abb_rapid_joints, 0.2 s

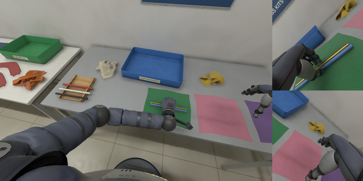R joints 89 94 -93 118 -111 55 -147, 462 -440 232, 0 0 -100, 100 -5 0, 96, tips 15 -12 123, 21 106 124, 4 106 125, -13 107 122, -28 104 102. L joints 44 0 -91 83 -18 -76 86, 511 -135 26, 42 -2 -91, -89 17 -42, 17, tips 15 -31 125, 21 -63 125, 4 -63 125, -12 -63 121, -28 -66 109. Torso joints 795. Base. Head 10 52. Camera 124 13 649, 60 11 -79, 17 -98 0
T_ROB_R: MoveAbsJ [89.4,94.1,-92.8,117.8,-110.7,54.7,-147.0], vmax, fine, tool0;
T_ROB_R: g_MoveTo 96.0;
T_ROB_R: Set_thumb [15.0,-12.0,123.1];
T_ROB_R: Set_index [21.1,105.6,124.2];
T_ROB_R: Set_middle [4.0,106.3,125.3];
T_ROB_R: Set_ring [-12.5,106.7,121.6];
T_ROB_R: Set_little [-28.1,104.4,102.2];
T_ROB_L: MoveAbsJ [43.8,0.4,-90.6,82.8,-18.3,-75.9,86.0], vmax, fine, tool0;
T_ROB_L: g_MoveTo 17.3;
T_ROB_L: Set_thumb [14.8,-30.7,124.8];
T_ROB_L: Set_index [20.5,-62.6,125.4];
T_ROB_L: Set_middle [4.3,-63.3,125.4];
T_ROB_L: Set_ring [-12.1,-63.1,121.2];
T_ROB_L: Set_little [-27.5,-65.6,109.4];
Set_torso [794.6];
Set_base [0.0,0.0,0.0];
Set_head [10.0,52.1];

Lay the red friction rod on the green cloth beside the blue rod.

T_ROB_L: Set_thumb [14.8,-30.2,124.8];
T_ROB_L: Set_index [20.5,-62.7,125.4];
T_ROB_L: Set_middle [4.4,-63.4,125.4];
T_ROB_L: Set_ring [-12.1,-63.2,121.2];
T_ROB_L: Set_little [-27.4,-65.7,109.4];
Set_head [10.1,52.1];
